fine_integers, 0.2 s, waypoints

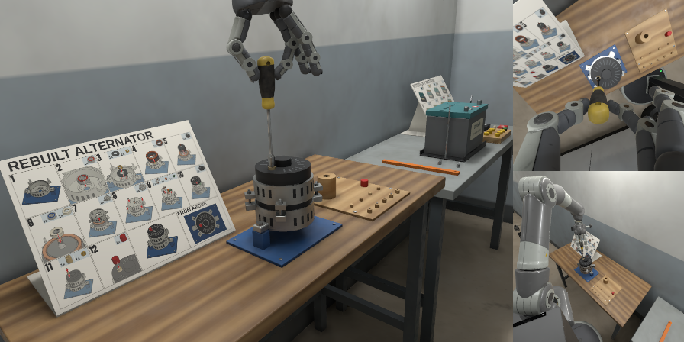R 578 -309 378, -1 0 -100, -99 13 1, 25, tips 0 -25 175, 30 95 176, 0 23 177, -30 95 176. Base. Camera 900 428 433, -34 -88 -31, -92 38 -7
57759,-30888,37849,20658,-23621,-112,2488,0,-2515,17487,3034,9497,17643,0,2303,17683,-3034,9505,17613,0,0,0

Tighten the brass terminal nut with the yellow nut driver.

57735,-30951,37937,16206,-26903,13,1016,0,597,16030,3034,9461,17659,0,-2260,15110,-3034,9572,17576,7,-1,-4
